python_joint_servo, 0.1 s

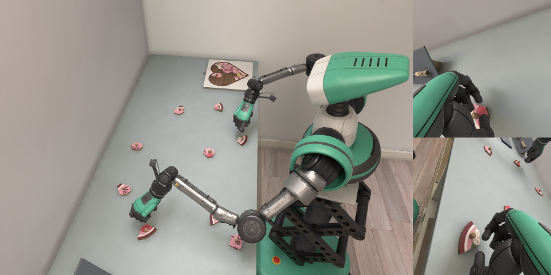R joints 78 64 -80 116 101 -56 -41, 419 -123 870, 1 0 -100, 9 100 0, 10, tips 18 29 106, 18 65 108, 7 44 74, -10 40 66, -21 40 59. L joints 43 44 -15 83 16 -88 56, 589 489 870, 1 -1 -100, -57 -82 0, 10, tips 18 -29 107, 18 -65 108, 6 -44 74, -10 -40 66, -22 -39 59. Torso joints 225. Base. Camera 99 988 1942, 30 -64 -70, -90 -43 0
right.servo_j([1.360, 1.118, -1.400, 2.032, 1.763, -0.971, -0.711])
right.gripper.move(0.010)
right.move_thumb(0.018, 0.029, 0.106)
right.move_index(0.018, 0.065, 0.108)
right.move_middle(0.007, 0.044, 0.074)
right.move_ring(-0.010, 0.040, 0.066)
right.move_little(-0.021, 0.040, 0.059)
left.servo_j([0.744, 0.771, -0.255, 1.444, 0.279, -1.536, 0.983])
left.gripper.move(0.010)
left.move_thumb(0.018, -0.029, 0.107)
left.move_index(0.018, -0.065, 0.108)
left.move_middle(0.006, -0.044, 0.074)
left.move_ring(-0.010, -0.040, 0.066)
left.move_little(-0.022, -0.039, 0.059)
torso.move(0.225)
base.move(0.000, 0.000, 0.000)

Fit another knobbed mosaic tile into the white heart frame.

right.servo_j([1.356, 1.127, -1.398, 2.032, 1.771, -0.967, -0.723])
right.move_little(-0.022, 0.040, 0.059)
left.servo_j([0.746, 0.769, -0.259, 1.452, 0.273, -1.544, 0.988])
left.move_thumb(0.018, -0.029, 0.106)
left.move_ring(-0.010, -0.041, 0.066)
left.move_little(-0.021, -0.038, 0.059)
base.move(-0.001, 0.019, 0.052)
